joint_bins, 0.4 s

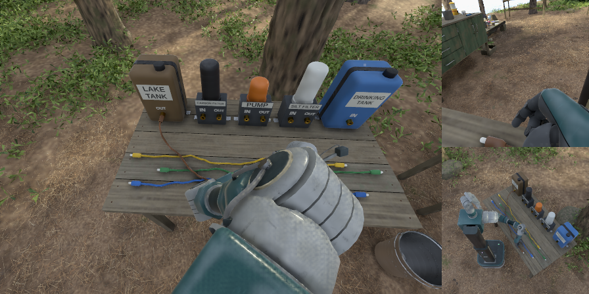R joints 30 -4 112 119 -77 -85 126, -101 -429 862, -54 -36 -76, -56 83 0, 19, tips 15 23 124, 15 71 125, 7 43 74, -10 40 66, -22 39 60. Torso joints 752. Base. Head -53 56. Camera 94 -60 1461, 34 -45 -83, -80 -60 0

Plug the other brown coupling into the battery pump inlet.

128 129 131 126 129 131 128 50 128 128 128 128 128 128 128 128 128 128 128 128 128 128 128 128 128 128 128 128 128
